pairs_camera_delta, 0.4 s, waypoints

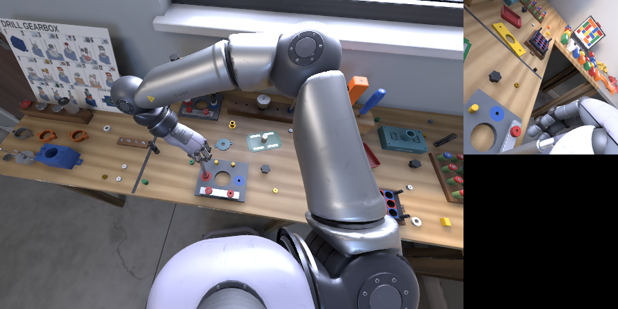R -91 -3 481, -1 45 89, 91 37 -18, 24, tips 13 21 105, 20 58 106, 6 58 106, -9 34 55. Base. Head -6 63. Camera 616, 0 -45 -89

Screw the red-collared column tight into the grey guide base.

position x=+1 y=-1 z=-1 rotation rx=+0.2 ry=-28.6 rz=-57.4 grip=-1 thumb thumb_x=+0 thumb_y=+0 thumb_z=+0 index index_x=+0 index_y=+0 index_z=+0 middle middle_x=+0 middle_y=+0 middle_z=+0 ring ring_x=+0 ring_y=+0 ring_z=+0 | base forward=+0 left=+0 turn_left=+0.0 | head pan=+0.1 tilt=-0.2
